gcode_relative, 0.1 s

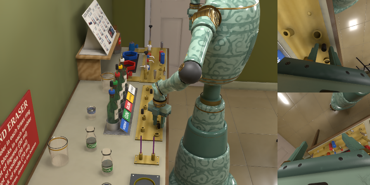R 255 -417 293, -1 0 -100, -1 100 0, 110. L 178 390 25, 0 0 -100, -98 18 0, 33. Base. Camera -300 1708 1011, 36 -79 -50, -91 -41 1

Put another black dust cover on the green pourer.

T2 G91 G1 X0.0 Y0.0 Z0.0 A0.0 B0.0 C0.2 S9.7
